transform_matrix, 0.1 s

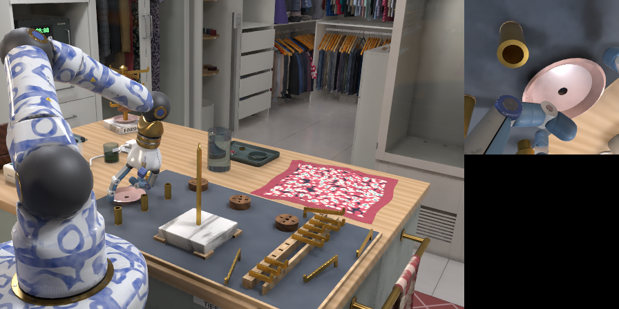R 482 243 33, -4 24 -97, -15 96 24, 97, tips 0 23 107, 63 36 146, -63 36 146. Base. Camera -376 -604 572, 79 51 -34, 55 -83 3
matrix: -0.988 -0.151 -0.042 0.482 -0.156 0.959 0.238 0.243 0.004 0.241 -0.970 0.033; gripper: 0.097; thumb: 0.000 0.023 0.107; index: 0.063 0.036 0.146; middle: -0.063 0.036 0.146
base: 0.000 0.000 0.000

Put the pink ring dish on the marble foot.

matrix: -0.988 -0.150 -0.041 0.481 -0.156 0.959 0.238 0.243 0.003 0.241 -0.970 0.023; thumb: 0.000 0.023 0.106
